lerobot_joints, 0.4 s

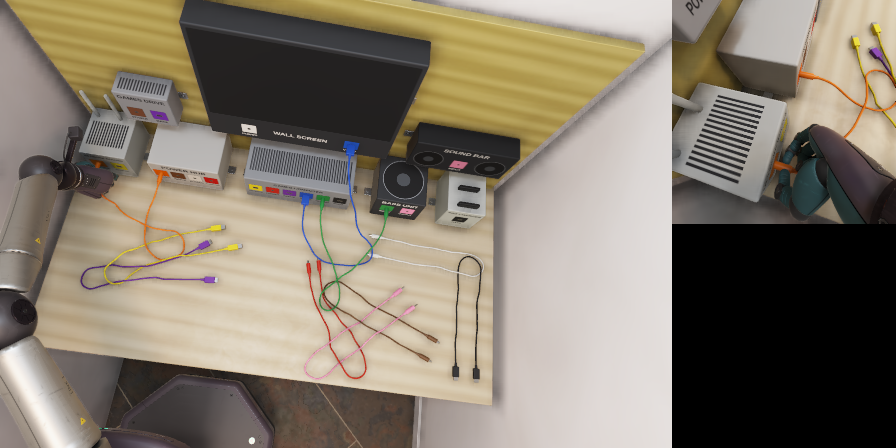R joints -35 70 -21 46 4 49 138, 747 299 54, 50 48 -72, -4 -82 -58, 1, tips 16 35 105, 18 57 108, 7 45 63, -10 43 56, -22 42 51. Torso joints 621. Base. Camera 310 -265 1158, 33 -6 -94, 12 -99 11
{"j1.pos": -35.3, "j2.pos": 69.6, "j3.pos": -21.1, "j4.pos": 45.9, "j5.pos": 4.4, "j6.pos": 49.2, "j7.pos": 137.9, "grip.pos": 1, "thumb_x.pos": 15.6, "thumb_y.pos": 35.3, "thumb_z.pos": 105.4, "index_x.pos": 18.4, "index_y.pos": 57.2, "index_z.pos": 108.2, "middle_x.pos": 6.6, "middle_y.pos": 45.4, "middle_z.pos": 62.5, "ring_x.pos": -10.1, "ring_y.pos": 43.2, "ring_z.pos": 55.8, "little_x.pos": -21.9, "little_y.pos": 41.8, "little_z.pos": 50.7, "t1.pos": 620.8, "forward.pos": 0.0, "left.pos": 0.0, "turn_left.pos": 0.0}

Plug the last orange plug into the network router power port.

{"j1.pos": -35.4, "j2.pos": 69.4, "j3.pos": -21.1, "j4.pos": 46.2, "j5.pos": 4.3, "j6.pos": 49.0, "j7.pos": 137.9, "grip.pos": 8, "thumb_x.pos": 16.9, "thumb_y.pos": 31.4, "thumb_z.pos": 105.5, "index_x.pos": 18.1, "index_y.pos": 62.9, "index_z.pos": 108.0, "middle_x.pos": 6.6, "middle_y.pos": 44.4, "middle_z.pos": 64.5, "ring_x.pos": -10.1, "ring_y.pos": 42.2, "ring_z.pos": 57.8, "little_x.pos": -21.9, "little_y.pos": 40.8, "little_z.pos": 51.7, "t1.pos": 620.8, "forward.pos": 0.3, "left.pos": 0.0, "turn_left.pos": 0.0}
